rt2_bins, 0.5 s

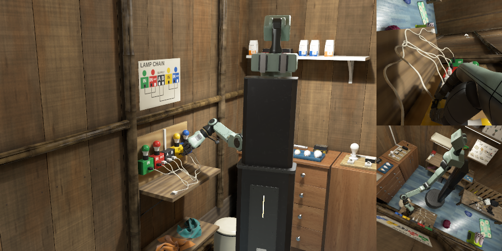R 398 582 129, 11 70 -70, -99 15 0, 9, tips 20 37 148, 21 75 150, 8 53 76, -13 52 68. Base. Camera -1783 -185 843, 92 32 -22, 32 -95 0

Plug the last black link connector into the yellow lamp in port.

0 130 133 123 130 128 131 255 128 128 128 128 128 128 128 128 128 128 128 128 128 128 128
